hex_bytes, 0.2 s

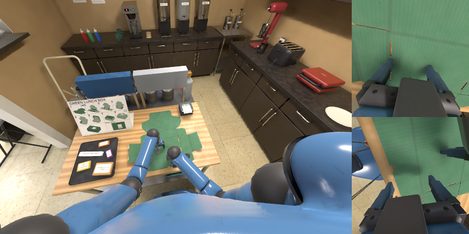R -17 851 274, -3 99 17, -19 -17 97, 94. L -145 882 370, 0 100 1, 98 0 19, 90. Base. Camera 897, 0 79 61, 100 0 0

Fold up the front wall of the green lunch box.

8097A59459158137F90008008008008008008000AE800800800
